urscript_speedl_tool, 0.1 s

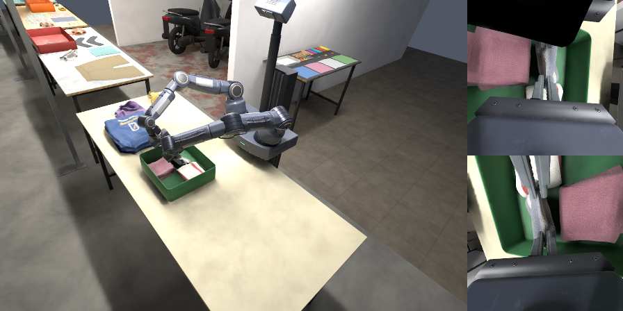R -302 949 1147, 41 90 13, -71 41 -58, 7. L -248 941 1080, 0 82 58, 71 -41 58, 6. Base. Camera 1045, 5 64 76, 100 -8 0

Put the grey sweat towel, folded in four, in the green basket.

speedl(in_tool([0.002, 0.030, 0.016, -0.06, -0.01, 0.01]), a=5) # right
rq_move(245) # right
speedl(in_tool([-0.010, -0.034, 0.017, 0.08, 0.06, 0.01]), a=5) # left
rq_move(255) # left
set_base([0.000, 0.000, 0.00])
